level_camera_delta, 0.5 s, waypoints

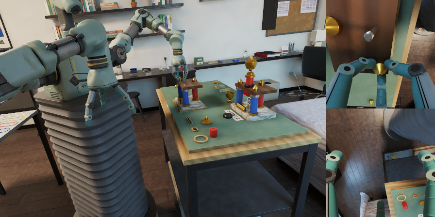R -205 230 593, 0 100 0, 54 0 84, 142, tips 0 -82 147, 71 41 147, -71 41 147. L 78 287 1215, 0 100 0, -75 0 -66, 19, tips 0 16 145, 15 -9 146, -16 -7 146. Base. Camera 463, -4 37 93, 99 10 0

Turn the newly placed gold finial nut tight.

R500500500500500500500 L500494500500501500507t500505501i503498500m496498500 B500500500
